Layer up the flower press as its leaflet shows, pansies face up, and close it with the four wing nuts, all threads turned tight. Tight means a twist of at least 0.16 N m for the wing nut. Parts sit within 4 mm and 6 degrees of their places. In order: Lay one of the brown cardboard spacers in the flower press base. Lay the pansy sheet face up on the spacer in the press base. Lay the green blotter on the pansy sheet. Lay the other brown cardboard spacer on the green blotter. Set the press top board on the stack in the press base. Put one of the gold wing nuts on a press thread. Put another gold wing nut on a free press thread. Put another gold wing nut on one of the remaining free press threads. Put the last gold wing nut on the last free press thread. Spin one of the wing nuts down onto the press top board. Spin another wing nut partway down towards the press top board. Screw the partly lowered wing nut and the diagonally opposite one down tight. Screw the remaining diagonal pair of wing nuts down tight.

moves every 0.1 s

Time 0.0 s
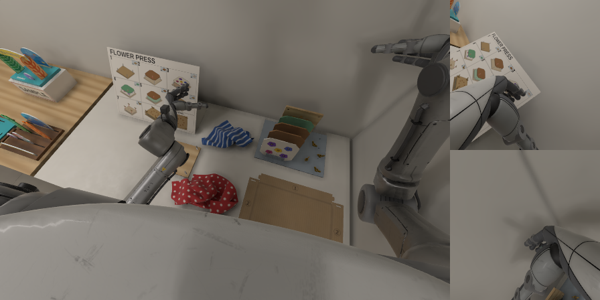C562 R600567359451542577587528541104t509490633i525612635m507613635r489613631e600620274 L471621372576522560563490423104t509510633i525388635m506387635r489387631e408638251

R499499499 L500499499
hold
Rr500489501
Rr499455493
Ri501500500r499437468
Rr500446443
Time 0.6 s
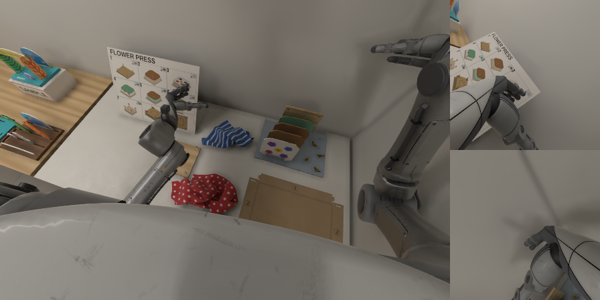C562 R600567359451542576587528541104t509490633i525612635m507613635r488556612e600620274 L471620372576523560563490423104t509510633i525388635m506387635r489387631e408638251

Rr501475449
Rr501495472
hold
Rt500502501i500499500
R494500500t501506501i500496501m500496500
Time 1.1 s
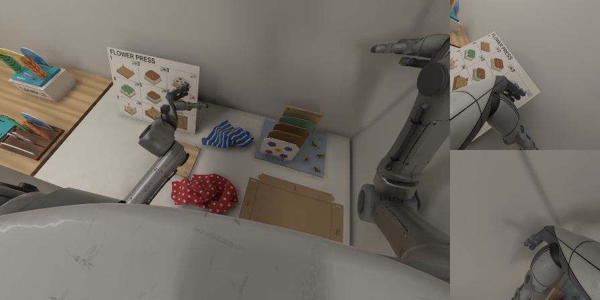C562 R600567359451542576587528541104t509490633i526612635m507613635r489543572e600620274 L471620372576523560563490423104t509510633i525388635m506387635r489387631e408638251

R485503504t501509501i500493500m500493500
R485503504t502510500i500491500m500490500
R491501502t501507500i500490500m500489500
Ri500490500m500489500
Rt501502499i500489500m500489500
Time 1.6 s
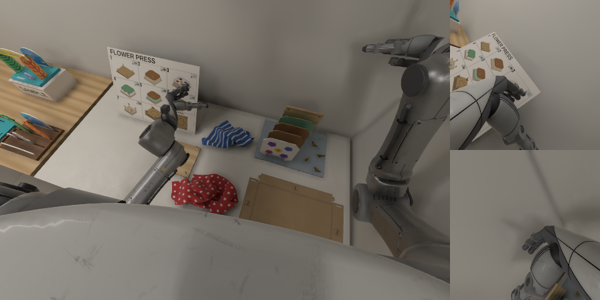C562 R595568361451542577587528540078t511502634i526596636m506597635r489543572e597621275 L471620372577523560563490423104t509510633i525388635m506387635r489387631e408638251

Rt501506500i500489500m500489500
Rt501509500i500489500m500489500
Rt502510500i500489500m500489500
R499499498t502510500i500489500m500489500
Rt502510500i500489500m500489500
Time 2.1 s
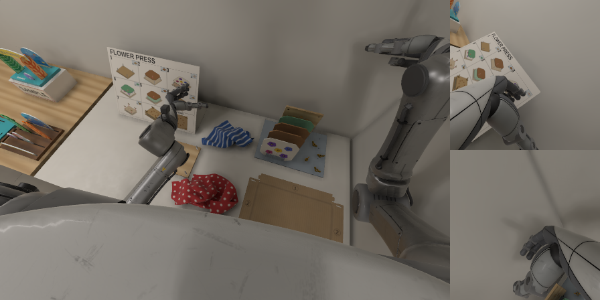C562 R595568360451542576587528541048t513515634i526579636m506579635r489543572e597621275 L471620372576523560563490423104t509510633i525388635m506387635r489387631e408638251

Rt502510500i500489500m500489500
Rt502510500i500494500m500489500
Rt502510500i500494500m500495500
Rt502511500i500496500m500496500
Rt500501499i500497499r500500499 B500501500
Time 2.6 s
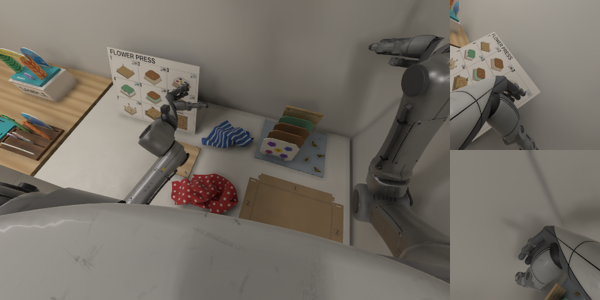C562 R595568360451542576587528541021t515530634i526568636m506568636r489543572e597621275 L471620372576523560563490423104t509510633i525388635m506387635r489387631e408638251

Rt500506498i499494498m500495498r500501498 B498507501
Rt500501500i500499500m500499500r501500500 B496516502
Rt500502501 B493527503
Rt500501501r500500501 B491537504
R494497499i500499500m500499500 B488546505
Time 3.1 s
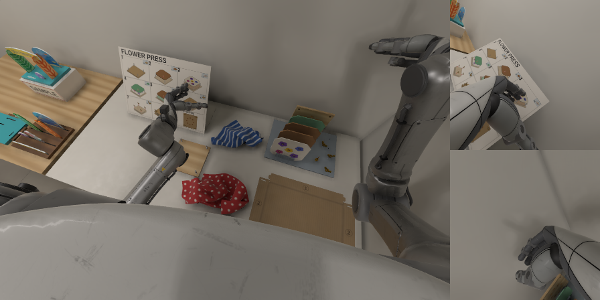C562 R594568360451541576587528541018t516532634i526566635m506566635r489543572e599621275 L470620372576523560564490423104t509510633i525388635m506387635r489387631e409637251

Rt500502500i500501500m500501500 B486554506
Rt500502500i500501500 B485560507
B484563507
B483565507
B483567507
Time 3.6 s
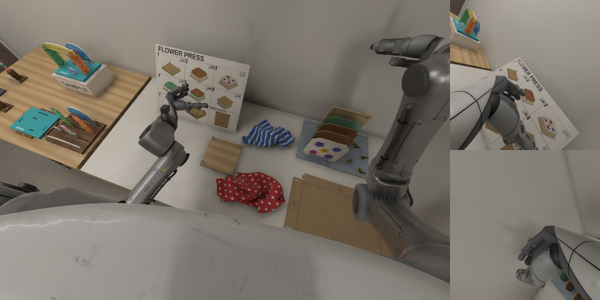C562 R595568360451542576587528541016t516534634i526567635m506567635r489544572e601621275 L471620372576523560563490423104t509510633i525388635m506387635r489387631e412638251

B483567508
B484564507
B485559507
L501499499 B486553506
B488546505
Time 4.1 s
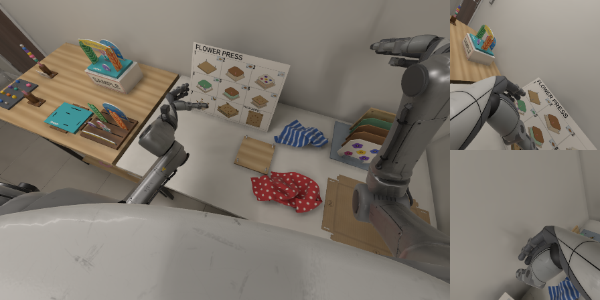C562 R595568360451542577587528540016t516534634i526567635m506567635r489544572e598621275 L471621372577522560563490423104t509510633i525388635m506387635r489387631e409638251

B490538504
B493528503
B495518502
hold
hold
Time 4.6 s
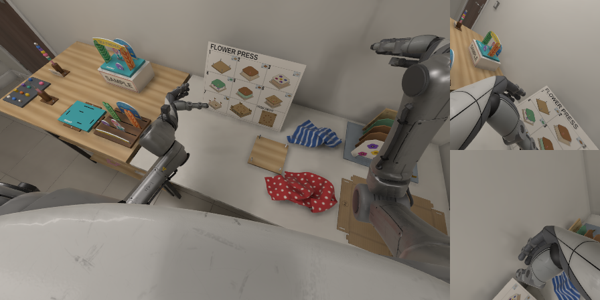C562 R596568361451542577587528540016t516534634i526567635m506567635r489544572e599621275 L472621373577522560563490423104t509510633i525388635m506387635r489387631e409638251

hold
R501496499498497496500 B500501500
R499491499495493490500
R503489499491487482500
R510491499487482475500e561457494
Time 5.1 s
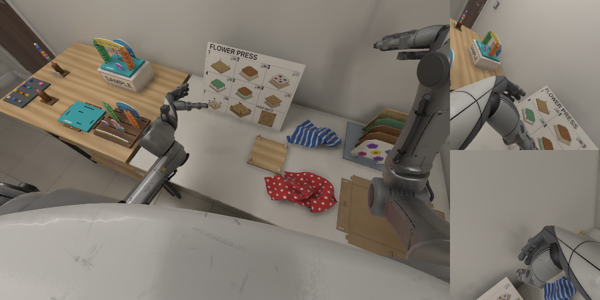C562 R597566360451558565585516550016t516534634i526567635m506567635r489544572e605615277 L471621372577522560563490423104t509510633i525388635m506387635r489387631e409638251

R521498497484478469500e584439474
R530505494483476467500e580433464
R535513491483476468500e556445467
R536519491483477470500
R538526490485479472500
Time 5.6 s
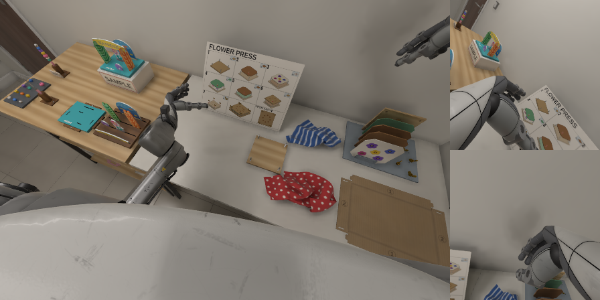C561 R611573357473592528563495578016t516534634i526567635m506567635r489544572e637587263 L471620372576523560563490423104t509510633i525388635m506387635r489387631e407638251

R541531489487481474500
R546538487489485478500
R550545485492489484500
R552553483496493491500
R552558482
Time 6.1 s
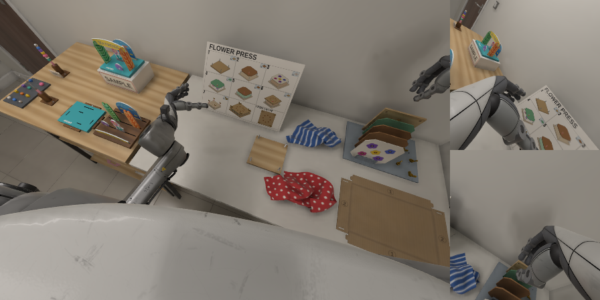C561 R640598348502600506538493592016t516534634i526567635m506567635r489544572e644583243 L471620372577523560563490423104t509510633i525388635m506387635r489387631e408637251

R548562483
R541563485
R529558489
R519549493
R508535497
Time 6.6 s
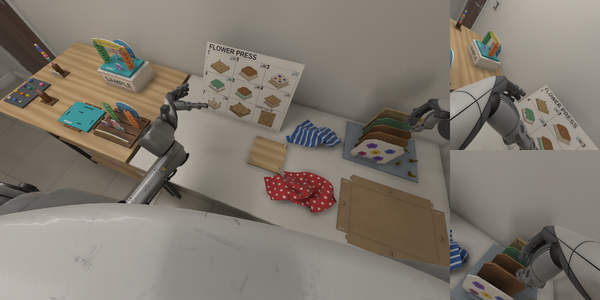C561 R657626342502600506538493592016t516534634i526567635m506567635r489544572e640594229 L471620373577523560563490423104t509510633i525388635m506387635r489387631e407638252

R502521498
R499509499
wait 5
R498498499
hold
R498498499
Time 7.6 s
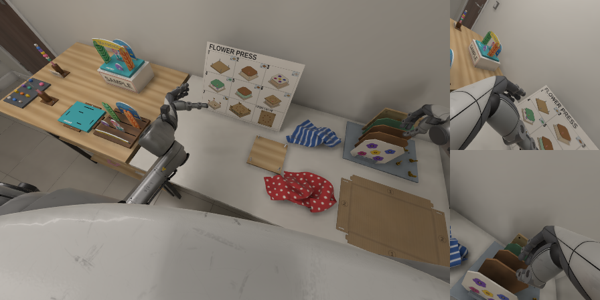C561 R658632342502600507539493592016t516534634i526567635m506567635r489544572e638597228 L471620373576523560563490423104t509510633i525388635m506387635r489387631e408638251

hold
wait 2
Re510483499
Re518467497
R499498499e520460497
Re518459499
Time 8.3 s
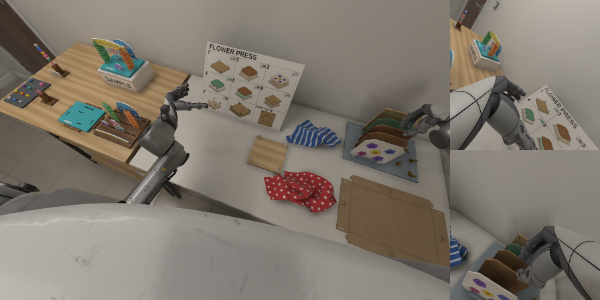C561 R658632342503600507539493592016t516534634i526567635m506567635r489544572e644586227 L471620373576523560563490423104t509510633i525388635m506387635r489387631e408638252

Re515461502
Re511467502
Re506480502
hold
R499499499
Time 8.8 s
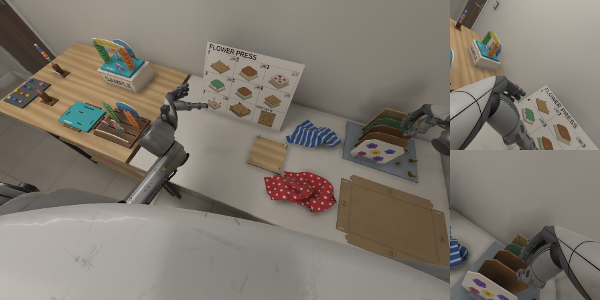C561 R658632342502600507539493592016t516534634i526567635m506567635r489544572e649572227 L471621373576523560563490423104t509510633i525388635m506387635r489387631e408638251

hold
hold
R499504500
R499510502
R499518505
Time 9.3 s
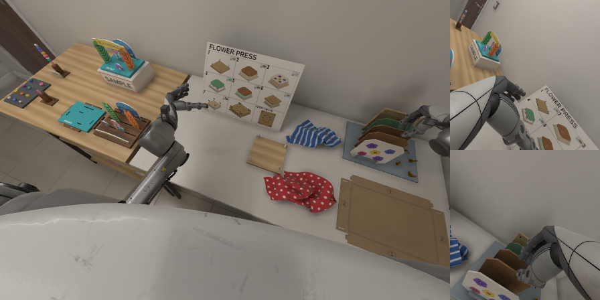C561 R658634343502600507539493592016t516534634i526567635m506567635r489544572e648574228 L471621373576523560563490423104t509510633i525388635m506387635r489387631e408638251

R498524506
R498524504
R498520502
R499514500
R499508499t500501500i500498500m500498500
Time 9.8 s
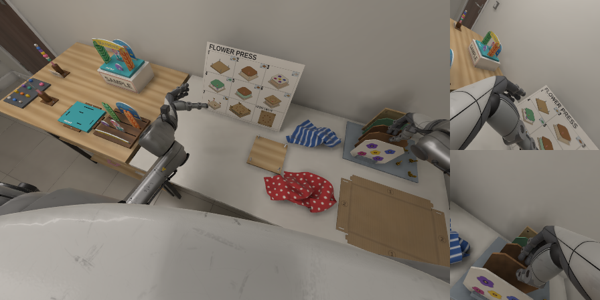C561 R658645345502600507539493592016t516534634i526567635m506567635r489544572e645583230 L471621373576523560563490423104t509510633i525388635m506387635r489387631e408638251

R499503499t501504500i500495500m500495500
Ri500495500
Rt501504500i500495500m500495500
Rt501504500i500495500m500495500
Ri500495500m500495500
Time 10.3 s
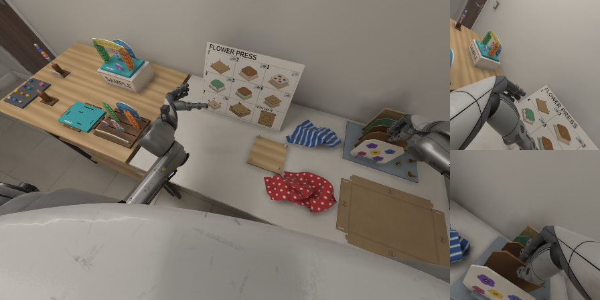C561 R658647345502600507539493592006t517539634i526561636m506561636r489544572e645584230 L471621373576523560563490423104t509510633i525388635m506387635r489387631e408638251

Rt501504501i500494500m500495500
Rt500501500i500499500m500499500
Rt501509497i499496498m500497498r500500498
Rt502517493i498493496m500493495r500500497
R499497500t502521491i497490495m499490494r500500497
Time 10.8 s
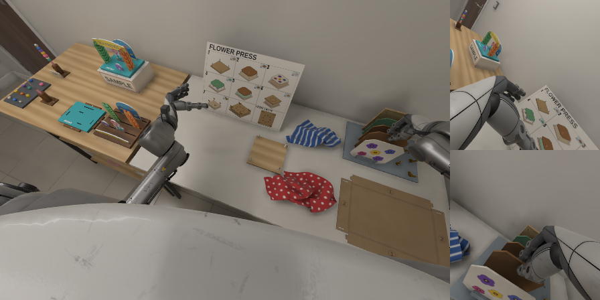C561 R658647345502600507539493592000t517541634i526558636m507558636r489544571e645584230 L471621373576523560563490423104t509510633i525388635m506387635r489387631e408638251

R499489500t502519492m499491495r500500497
R498479499t502520492i497489496m499490495r500500497
R498468499t502519492r500500497
R498458499t502519492r500500497
R494442501t502520492r500501497e512461502
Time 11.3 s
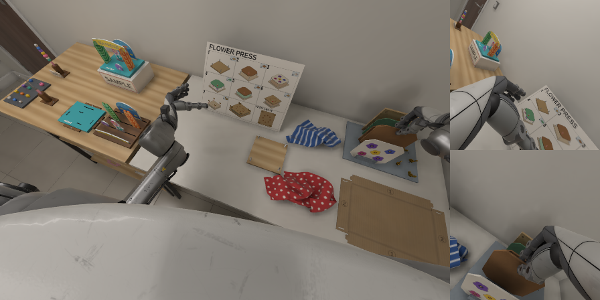C561 R658638345502600507539493592000t517542634i525557636m507557635r489544566e648576229 L471621373576523560563490423104t509510633i525388635m506387635r489387631e408638251

R489431502t502520492r500501497
R479431506499501501500t502520492r500501497
R468440510498502503500t501520492m499491496
R457454513496508508500t501520492r500501498
R449468514494514513500t501520492
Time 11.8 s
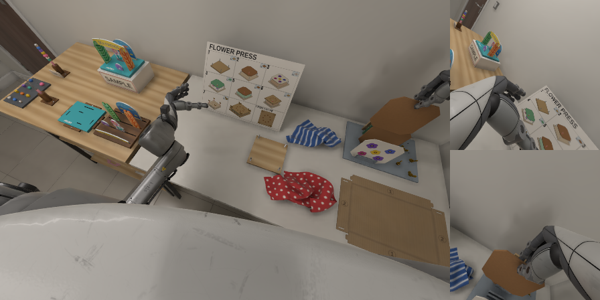C561 R648605349500600506542495591000t517542634i525557636m506557635r489545561e651561236 L471620373576523560563490423104t509510633i525388635m506387635r489387631e408638252

R444485513492518517500t501520492r500502499
R441497509492520519500t501520492
R442509504491521520500t501520492
R443516500491520520500t501520492
R445523496492520520500t501520492
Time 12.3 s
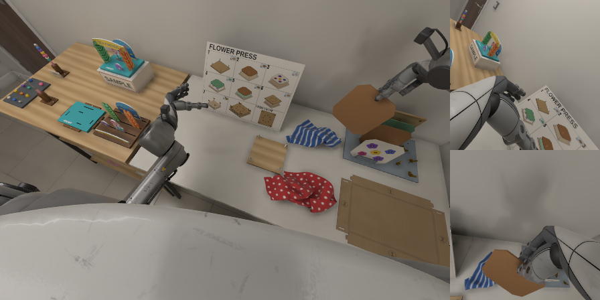C562 R614604353464593498569528567000t517542634i525557636m506557635r489547560e646571255 L471620372576523560564490423104t509510633i525388635m506387635r489387631e408638251

R446528493492520519500t501520492e486528516
R448533490491520519500t501520492e485531510
R450536487491520519500t501520492
R453539485492520519500t501520492
R454541483492520519500t501520492
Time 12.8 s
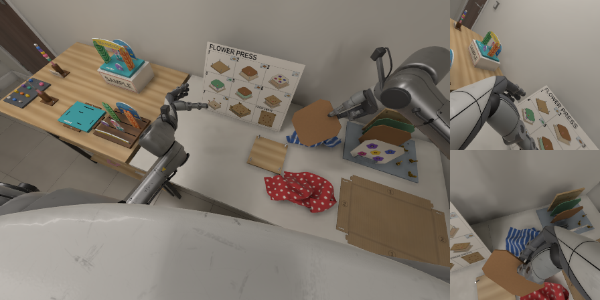C562 R586621348434575504572561534000t517542634i525557636m506557635r489547560e638589258 L471621372576523560563490423104t509510633i525388635m506387635r489387631e408638251

R456543482492520519500t501520492
R459544482492520519500t500520492
R462546482492520519500t500520492
R466546483492520519500t500520492
R474541487493518517500t500520492
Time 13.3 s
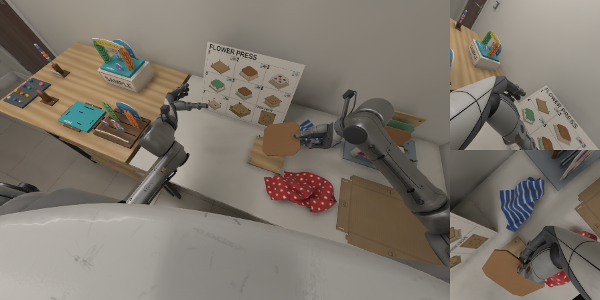C562 R565644340417550523551586499000t517542634i525557636m506557635r489547560e625612247 L471621372576523560563490423104t509510633i525388635m506387635r489387631e408638251

R483534491494515514500t500520492
R491524495496510509500t500520492
R496516497498506505500t500520492
R499508499499503502500t500520492
Rt500520492
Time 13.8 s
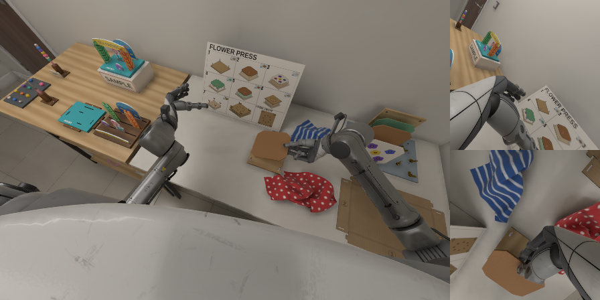C561 R560656339414539534536592485000t517542634i525557636m506557635r489547560e618620239 L471621373576523560563490423104t509510633i525388635m506387635r489387631e408638251

Rt500520492
Rt500520492
Rt500520492
Rt499520493
Rt499520492
R500499499t499520492
Rt499520492
Rt499520492
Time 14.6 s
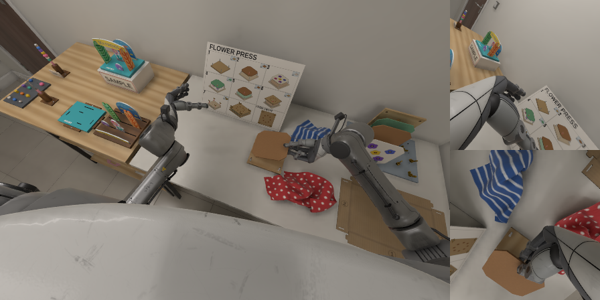C561 R560656339415539534536592485000t517542634i525557636m506557635r489547560e618620240 L471621373576523560563490423104t509510633i525388635m506387635r489387631e408638251

Rt499520492
Rt499520492
R500502499501500499500t499520492
R500507498502500498500t499520492m500492496
R499513497502500497500t499520492
R499518497502500498500t499520492
R500520498502500500500t499520492
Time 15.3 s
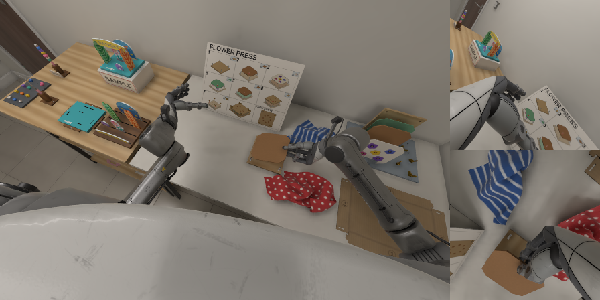C561 R560660338416541535539591488000t517542634i525557636m507557635r489547560e616621238 L471621373576523560563490423104t509510633i525388635m506387635r489387631e408638251

R500520499501500502500t499520492
R500517499501501503500t499510496i499494498m500496498
R500514499501501503500t500499500i500499500m500499500
R500509499500500501500i500501500m500501500
R499503500498500499500
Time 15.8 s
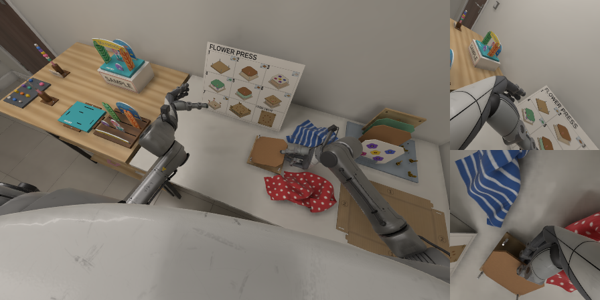C561 R560670338414536536535593489001t517540634i526558636m507557636r489547560e614624235 L471621373576523560563490423104t509510633i525388635m506387635r489387631e408638251

R498500500496500497500t500500499i500502500m500501500
R499501500495500494500m500501500
R501503499494500490500t499496500i500505500m500506500
R503504498494500487500t499494500i500506499m500509499r500498505
R506503497495500487500t499495501i500505500m500506500r500499505
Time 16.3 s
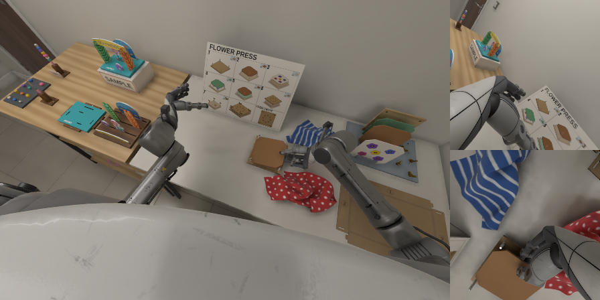C561 R560672338419549533545587481007t517538634i526562636m507562635r489547560e614623241 L471621373576523560563490423104t509510633i525388635m506387635r489387631e408638251

R510502495497500491500t500499500i500503500m500502500r500499506
R513501494498500496500r500499506
R515499493t500501500e511493496
R518491492r500498504
R521478491
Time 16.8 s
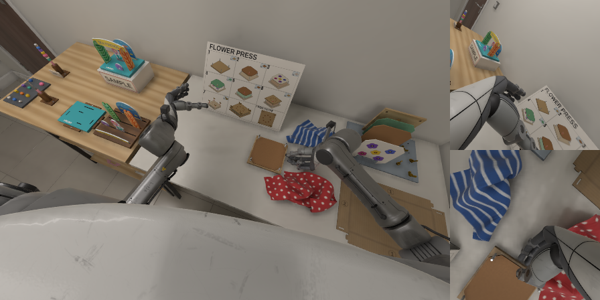C561 R568672335425558530554581478014t516535634i526566636m507566635r489544570e618620240 L471620373576523560563490423104t509510633i525388635m506387635r489387631e408638251

R528464491501497498500
R537452490502493495500
R545447491504489492500
R551448494505485490500
R553452497505482487500
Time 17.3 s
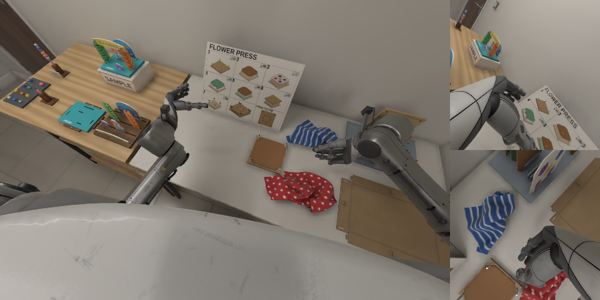C561 R589649330428565523565575490014t516535634i526566636m507566635r489543571e634603236 L471620373577522560563490423104t509510633i525388635m506387635r489387631e408638252

R554456499506480486500
R554461502506478485500
R554466502507477483500
R553471503508476482500
R551476504508474481500
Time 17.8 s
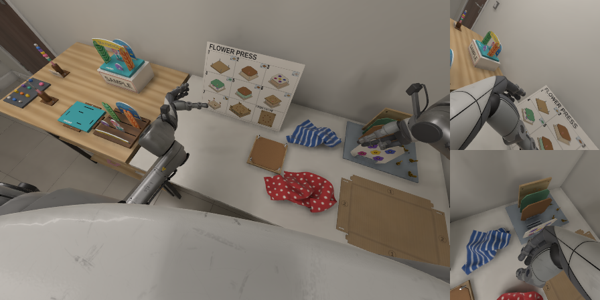C561 R616632330442581507580556524014t516535634i526566636m507566635r489543571e646581232 L471620373577523560563490423104t509510633i525388635m506387635r489387631e408638251

R548481504509472479500
R544486503510470478500
R539493502510469477500e506478481
R533500501511469476500
R525507500510471478500
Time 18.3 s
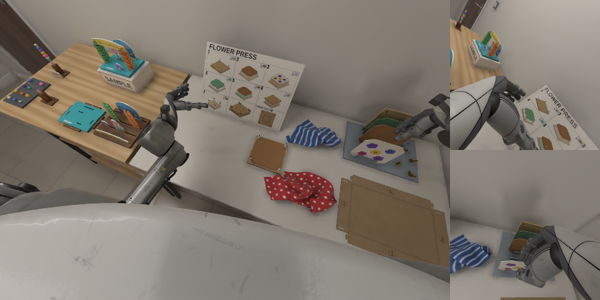C561 R643625332481598499564513575014t516536634i526566636m507566635r489543571e650568224 L471620373577523560563490423104t509510633i525388635m506387635r489387631e408638252

R517513499508475482500
R509514499506481486500
R503513499505488491500
R499508499503494496500
R498504498
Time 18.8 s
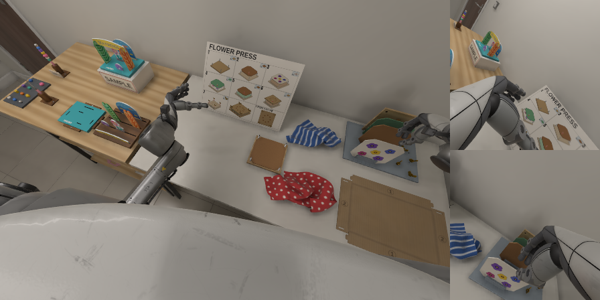C561 R650631333502600506539494592014t516536634i526566636m507566635r489543571e649569219 L471620373576523560563490423104t509510633i525388635m506387635r489387631e407638252

hold
hold
hold
R499503501
R500510503
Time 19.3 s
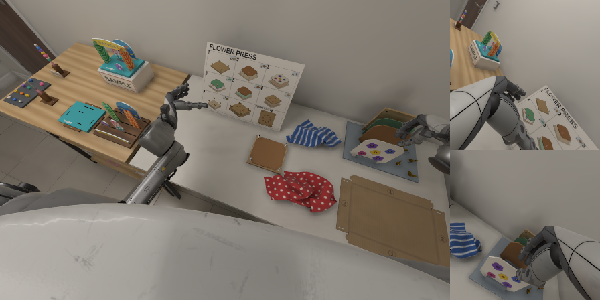C561 R650633333502600506539494592014t516536634i526566636m507566635r489543571e649570219 L471620373576523560563490423104t509510633i525388635m506387635r489387631e408638252

R501519506
R502524508
R502525506
R500521503
R499514500
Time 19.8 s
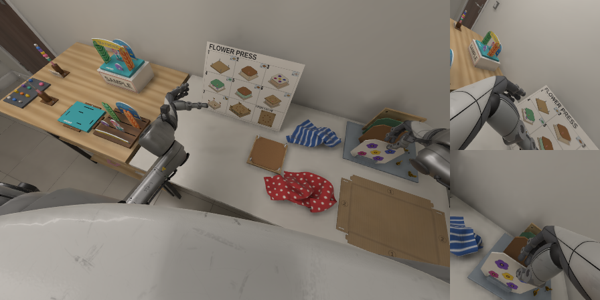C561 R651645336502600506539494592014t516536634i526566636m507566635r489543571e646580222 L471620373576523560563490423104t509510633i525388635m506387635r489387631e407638252

R498509499t500501500i500498500m500498500
R499504499t501505500i500495500m500495500
Ri500495500
Rt501504500i500494500m500495500
Rt501504500i500494500m500495500
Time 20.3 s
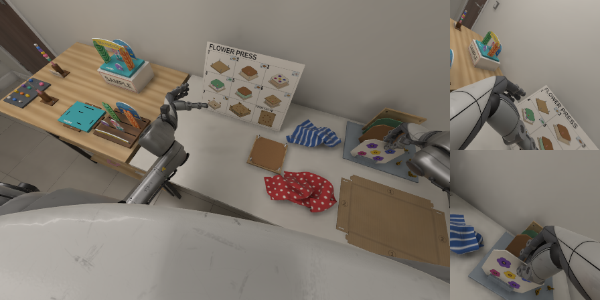C561 R651647336502600506539494592003t517540634i526560636m507560635r489543571e645582222 L471620373576523560563490423104t509510633i525388635m506387635r489387631e408638252

Rt501504500i500494500m500495500
R499497499t501504500m500496500
R499490499t500505498i499497498m500498498
R499481499t501513495i498494497m499495497r500501497
R499475499500501500500t502521491i497491495m499492495r500500497
